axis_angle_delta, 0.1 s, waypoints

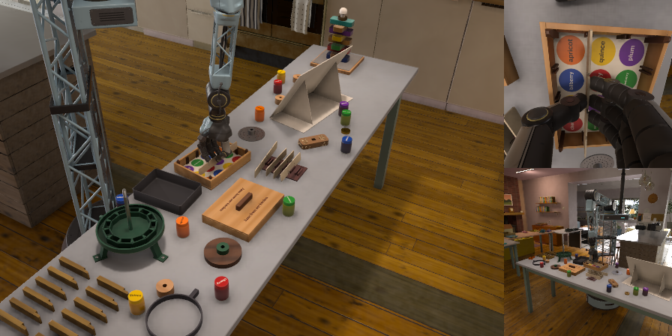R 405 -280 71, -4 9 -99, -64 76 10, 0, tips 0 -12 175, 30 8 178, 0 9 177, -30 9 177. Base. Camera 183 -1881 1194, 18 79 -59, 98 -21 1

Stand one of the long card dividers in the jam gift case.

position: 0.1 0.1 -0.5; rotation: 0.89 -0.35 0.29 0.4; thumb: 0.0 1.7 -0.8; index: 0.0 -0.9 -0.4; middle: 0.0 -1.0 -0.4; ring: 0.0 -1.0 -0.4
base: 0.1 0.0 0.0
